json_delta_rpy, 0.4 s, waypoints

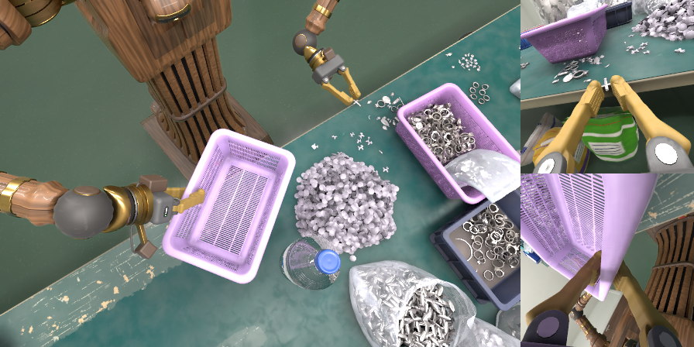R 498 -232 138, 14 62 -77, -86 -31 -40, 2. L 516 266 5, 99 -6 -13, -6 -100 0, 12. Camera 685 -223 698, -23 20 -95, 66 75 0

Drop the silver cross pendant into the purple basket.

{"right": {"position": {"x": -0.3, "y": -0.6, "z": 0.3}, "rotation": {"roll": 0.1, "pitch": -0.1, "yaw": 0.0}, "grip": 0.00}, "left": {"position": {"x": 0.2, "y": 0.1, "z": -0.2}, "rotation": {"roll": 0.0, "pitch": 0.1, "yaw": 0.0}, "grip": 0.00}}
